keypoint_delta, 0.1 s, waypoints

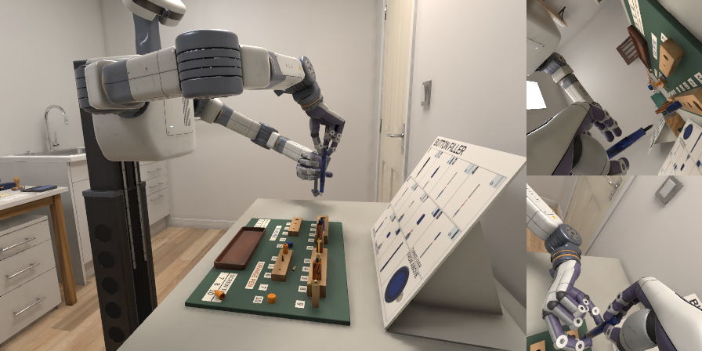R 165 93 838, 0 100 1, 85 0 53, 3, tips 14 37 124, 23 54 125, 6 58 125, -10 43 56, -22 42 51. L 161 160 840, 35 -3 -94, 93 9 34, 30, tips 15 -24 125, 23 -69 126, 6 -70 125, -10 -40 66, -21 -39 60. Base. Camera 1121, -1 18 98, 100 3 0

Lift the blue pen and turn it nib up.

R501501499502499503494500498t500508498i499496498m500494497r501499501l501499501 L500500500496500498504501501t500496500i500503500m500502500r500499499l500500499 B500500500
